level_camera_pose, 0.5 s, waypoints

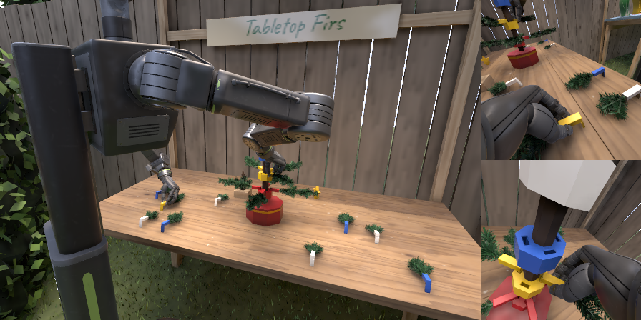R 122 334 934, -9 95 29, 95 -1 32, 7, tips 12 27 105, 20 45 106, 5 47 105, -8 36 47, -18 35 43. L -323 512 1055, -19 86 -47, -94 -2 35, 8, tips 13 -25 105, 21 -45 106, 6 -47 105, -8 -34 55, -18 -33 49. Base. Camera 541, 0 29 96, 100 0 0
R531584483491595529595499532007t500500500i500500500m500500500r500500500l500500500 L419628514481586453406498535008t500500500i500500500m500500500r500500500l500500500 B500500500

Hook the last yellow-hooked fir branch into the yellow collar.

R531584484491595529595499532010t500498500i500501500m500501500 L420623514481586453406498534000t501481494i497511496m499508497r500500496l500500497
